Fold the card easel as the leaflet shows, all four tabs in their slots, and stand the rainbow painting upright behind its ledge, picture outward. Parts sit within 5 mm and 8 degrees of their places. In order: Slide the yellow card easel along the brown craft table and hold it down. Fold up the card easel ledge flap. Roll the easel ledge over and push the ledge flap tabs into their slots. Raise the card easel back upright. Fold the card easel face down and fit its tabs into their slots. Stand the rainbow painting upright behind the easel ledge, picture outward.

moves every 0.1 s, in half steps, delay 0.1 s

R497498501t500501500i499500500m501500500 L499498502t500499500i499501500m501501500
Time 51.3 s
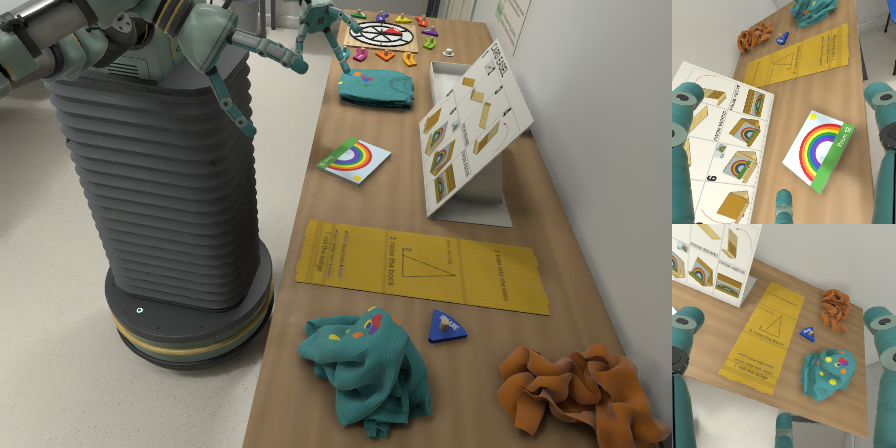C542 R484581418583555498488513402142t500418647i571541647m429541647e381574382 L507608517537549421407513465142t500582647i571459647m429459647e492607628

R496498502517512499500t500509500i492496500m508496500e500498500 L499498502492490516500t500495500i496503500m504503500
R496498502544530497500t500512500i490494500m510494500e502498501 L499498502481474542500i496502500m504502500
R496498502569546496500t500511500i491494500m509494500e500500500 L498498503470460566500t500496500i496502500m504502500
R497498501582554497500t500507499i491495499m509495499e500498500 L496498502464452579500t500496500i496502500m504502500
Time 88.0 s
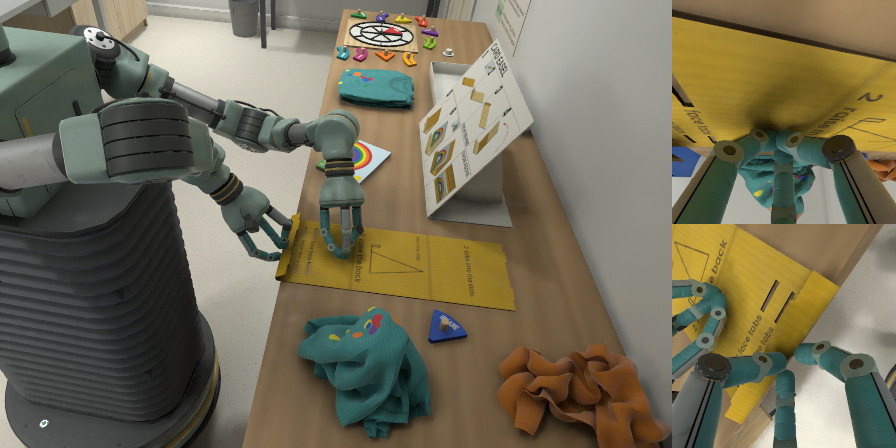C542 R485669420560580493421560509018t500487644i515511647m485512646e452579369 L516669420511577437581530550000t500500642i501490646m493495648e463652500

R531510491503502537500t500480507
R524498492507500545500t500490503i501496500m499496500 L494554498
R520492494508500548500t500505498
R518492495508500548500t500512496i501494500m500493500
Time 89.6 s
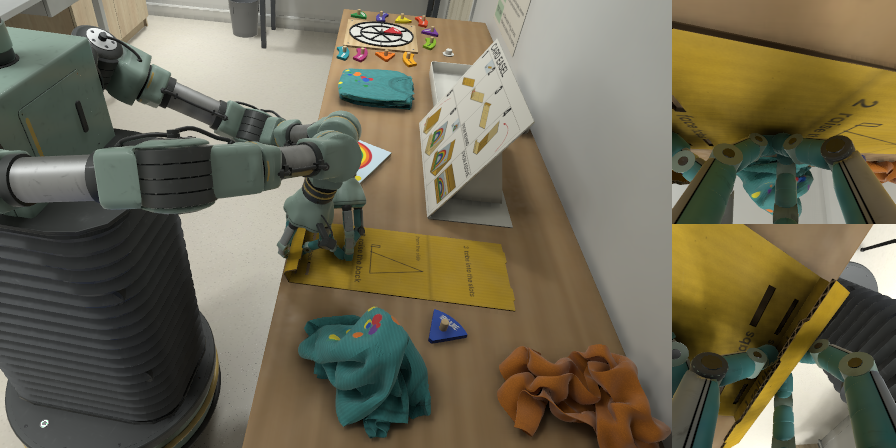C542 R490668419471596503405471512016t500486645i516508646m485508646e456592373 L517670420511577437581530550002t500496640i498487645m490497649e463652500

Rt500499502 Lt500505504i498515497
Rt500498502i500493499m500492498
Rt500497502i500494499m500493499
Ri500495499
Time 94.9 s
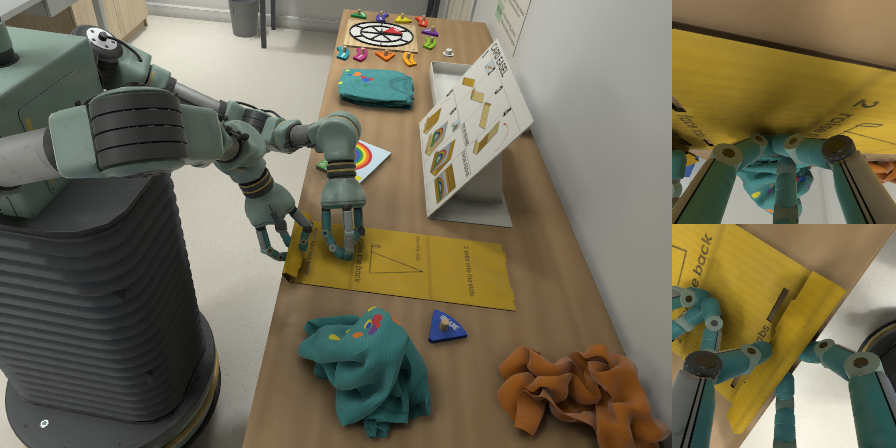C542 R489667419540592495409540511026t500479647i518511646m482512647e450573367 L517670420510577437581530550002t500496639i498487645m490497649e463652500

Ri500497500
Rm500497500
R501502498500500504500t500504499i496496498m505496498
R503500499502500508500t500506498i493495497m507495497
R504498498502500515500
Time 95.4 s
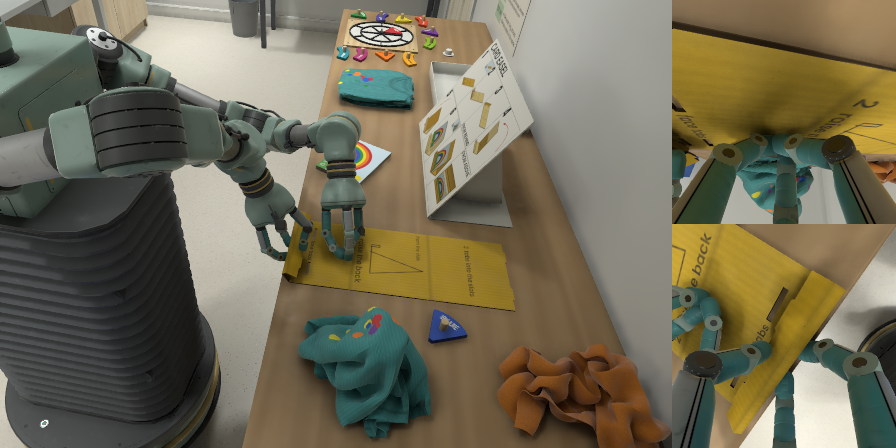C542 R489667419539592495409539511025t500479647i518511647m483511647e450573367 L517670420510577437581530550002t500496639i498487645m490497649e463652500

R507494497502500523500i494496497m506495497
R508492495504500531500t500505498
R507496497505500536500
R507500497506500539500
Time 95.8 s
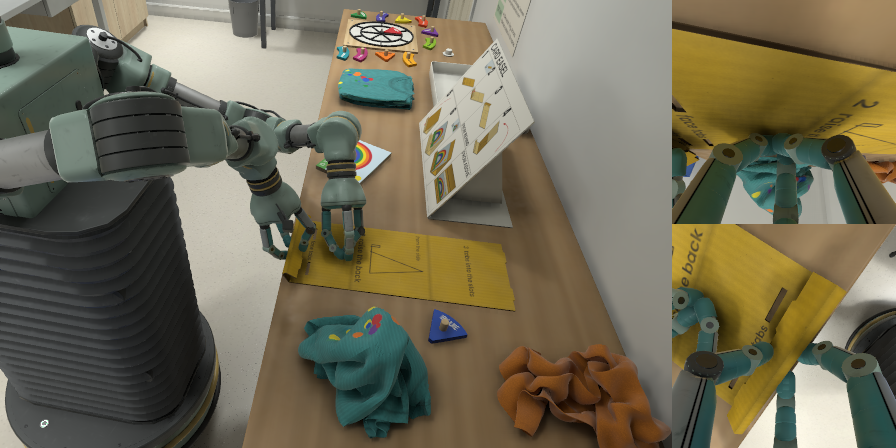C542 R490667419526596496404527512023t500481646i516512646m485512647e450575365 L517670420510577437581530550002t500496639i498487645m490497649e463652500

R504504498505500536500
R501506498504500531500
hold
hold
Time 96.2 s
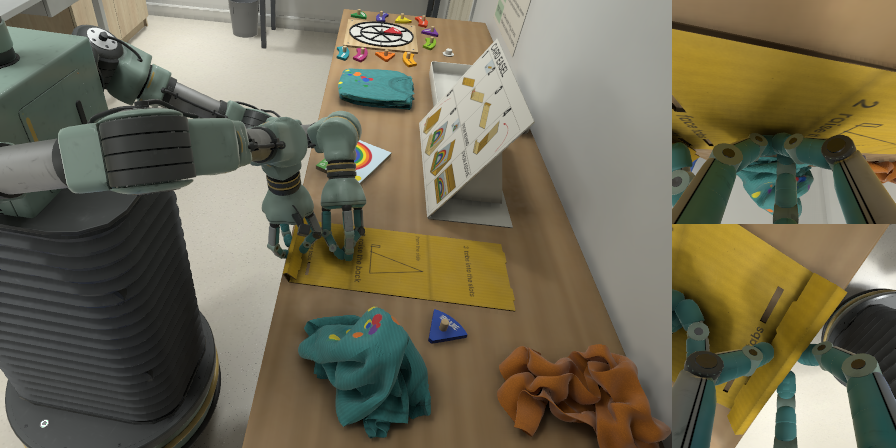C542 R490667419509600498401509512022t500481646i515512646m485511646e451579366 L517670420510577437581530550002t500496639i498487645m490497649e463652500

hold
hold
R501502498501500506500
R503502499503500511500
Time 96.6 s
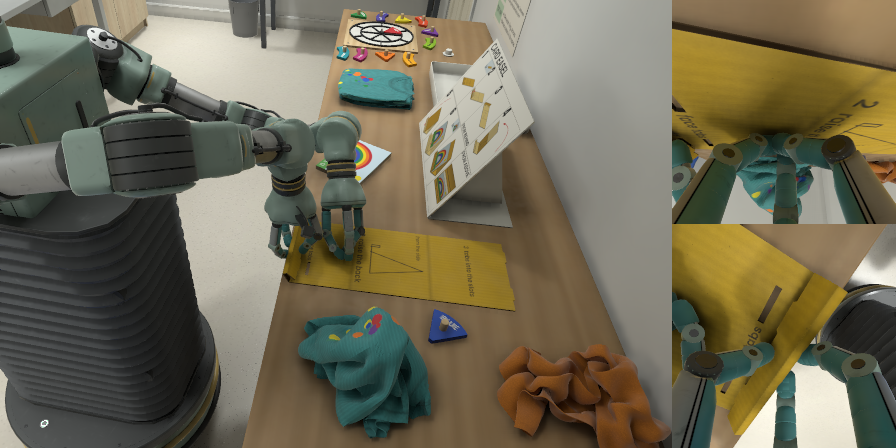C542 R490667419505600499401506512021t500481646i515511646m485511646e452580366 L517670420510577437581530550002t500496639i498487645m490497649e463652500

R504502498503500521500
R506502499504500528500
R509502496504500535500
R511502497506500539500
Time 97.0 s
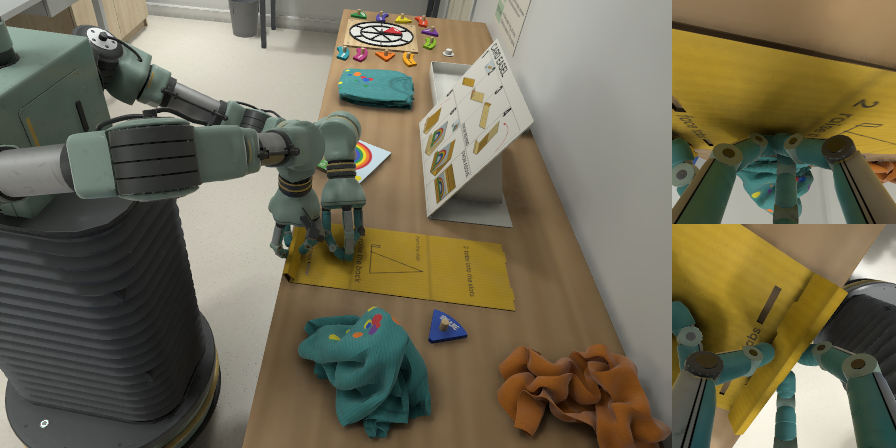C542 R490667419496600500401496512021t500482645i515511646m485511646e453582367 L517670420510577437581530550002t500496639i498487645m490497649e463652500

R514502497506500539500
R514502497505500534500
R508502498503500521500
hold
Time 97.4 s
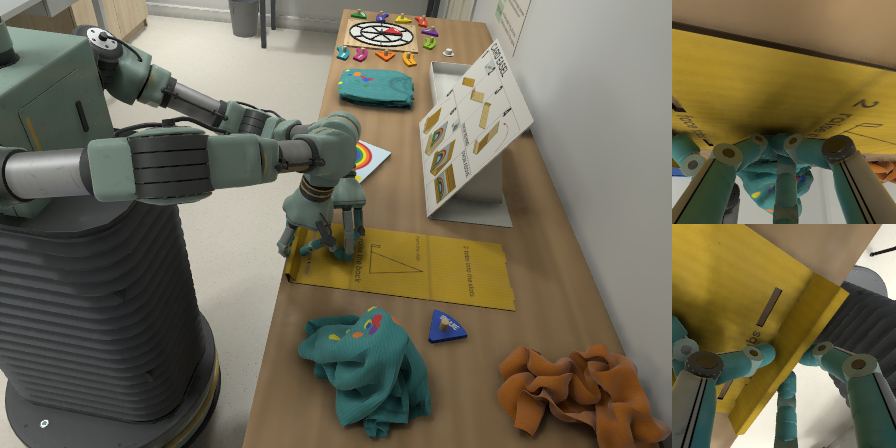C542 R491667419475597503404475512021t500483645i515512646m485512646e455589374 L517670420510577437581530550002t500496639i498487645m490497649e463652500

hold
hold
R504500498499500502500
hold
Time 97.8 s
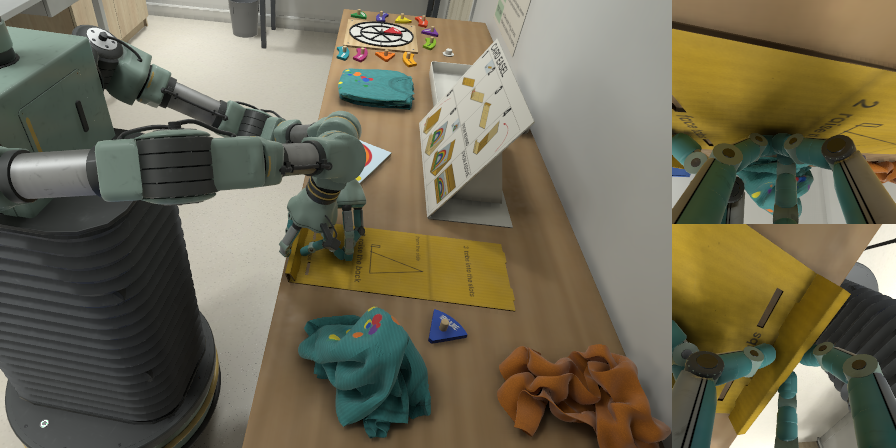C542 R492667419471596504405471512021t500483645i515513646m485513646e456590376 L517670420510577437581530550002t500496639i498487645m490497649e463652500

hold
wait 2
R501500498499500497500
R498500499499500494500
R498502499499500487500
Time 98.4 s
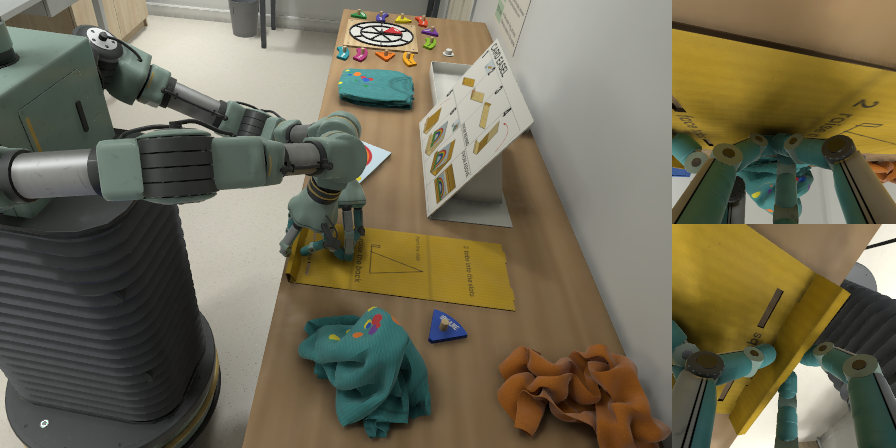C542 R492667419471596503405471512021t500483645i515513646m485513646e455590375 L517670420510577437581530550002t500496639i498487645m490497649e463652500

R496502500498500485500
R494502498499500483500
R491504499497500486500
R494504498499500490500
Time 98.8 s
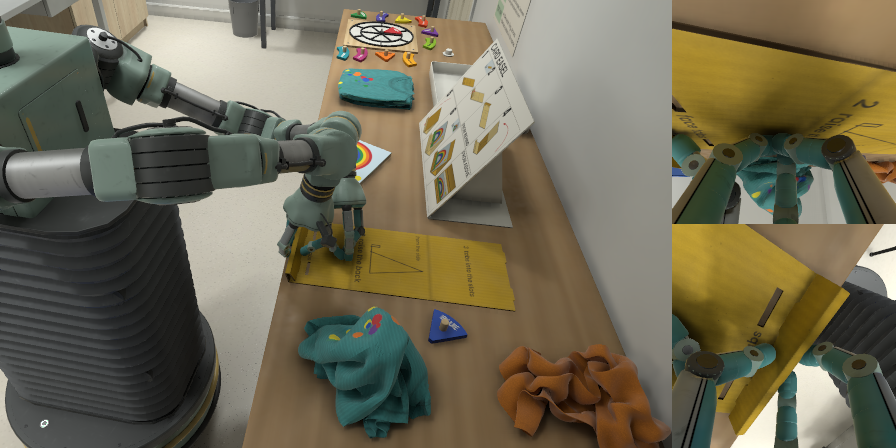C542 R491667419479598503403478512021t500483645i515512646m486512646e455588372 L517670420510577437581530550002t500496639i498487645m490497649e463652500

hold
hold
hold
hold
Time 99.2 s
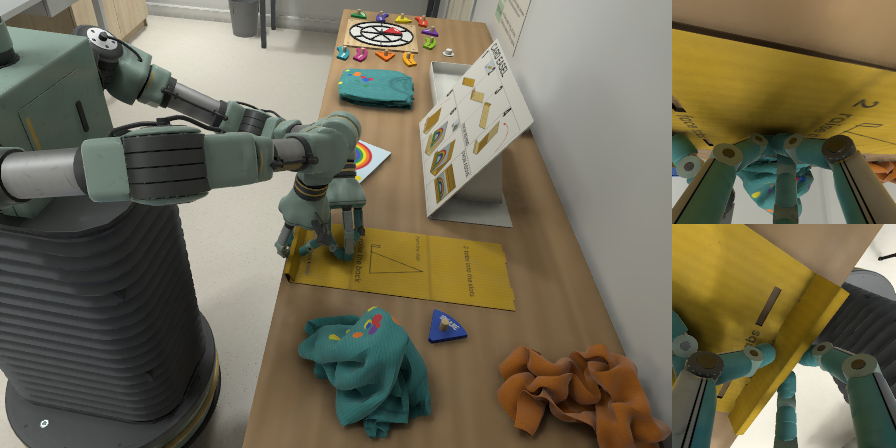C542 R491668419483599502402483512020t500483645i515512646m486511646e454586370 L517670420510577437581530550002t500496639i498487645m490497649e463652500

hold
R498504499
R496504500
hold
R496504500
R496502500499500502500
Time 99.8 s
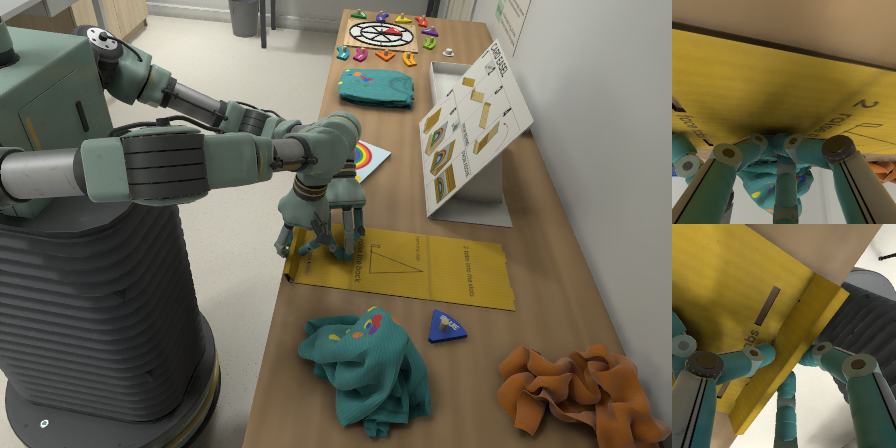C542 R490668419483599502402483512020t500482645i514511645m486511646e454586370 L517670420510577437581530550002t500496639i498487645m490497649e463652500

R496502500
hold
hold
hold
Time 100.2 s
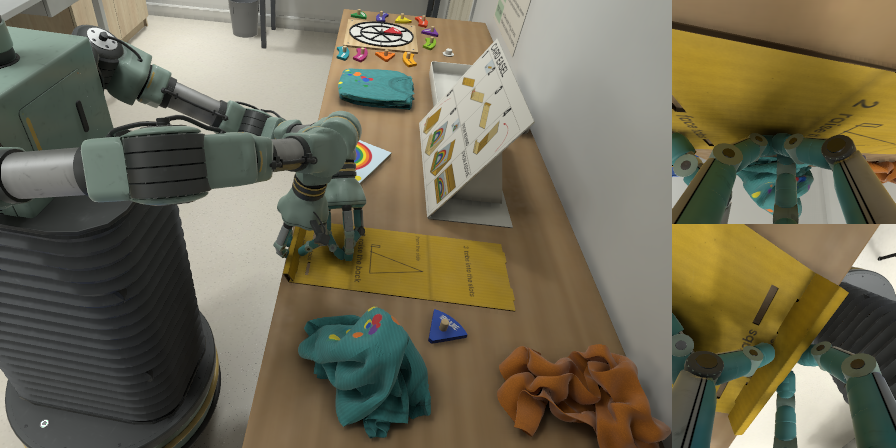C542 R490668419483599502402483512020t500482645i514511645m486510646e454586370 L517670420510577437581530550002t500496639i498487645m490497649e463652500

hold
hold
R502502497502500508500
R507500497501500517500
R515500495502500530500
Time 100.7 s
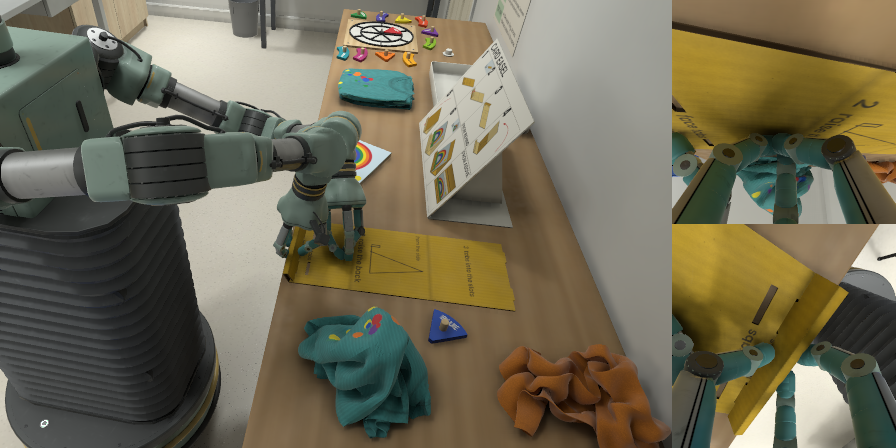C542 R490668419482598502402482512020t500482645i514511645m486510646e454586370 L517670420510577437581530550002t500496639i498487645m490497649e463652500

R522498495504500538500
R528496494504500538500
R532494494506500532500
R529492495504500519500
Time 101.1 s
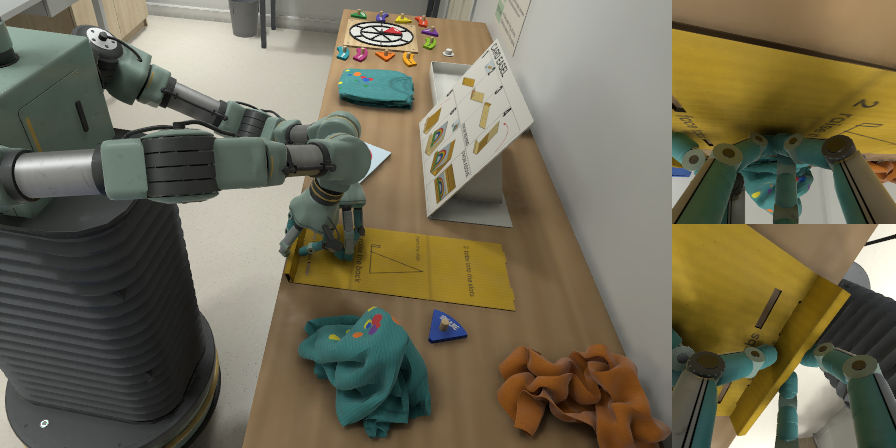C542 R492668419462592504408461511021t500485644i515514646m486514647e457596384 L517670420511577437581530550002t500497639i498487645m490497649e463652500

Rt500500501i495491497m505491497e502546546
R518490495t500501500i493489496m506489496
R511492493t500502500i491488495m507487495 L488548497
Rt500503499i489487494m508486494
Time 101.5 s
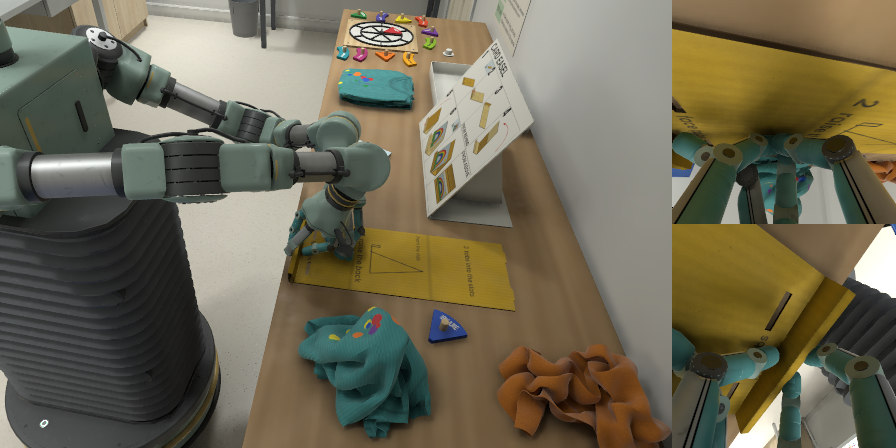C542 R494667419455589506411455510022t500487644i516517647m487517647e457602389 L517670420511577437581530550002t500497639i498487645m490497649e463652500

Rt500504498i488486493m509486493
Rt500504498i487485492m511485492
Rt500504499i486485492m512485492
Rt500503499i485484491m512484491
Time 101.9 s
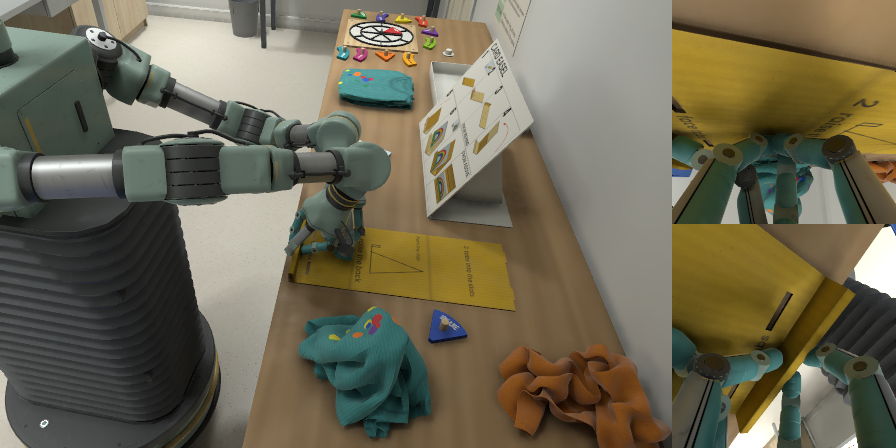C542 R494667419456589505411455510018t500491642i515516647m488516647e457602389 L517670420511577437581530550002t500497639i498487645m490497649e463652500

R513494494t500501500i487486493m510486493
R516494493t500497502i493489496m505489496
hold
Rt500498501i492488495m506488496
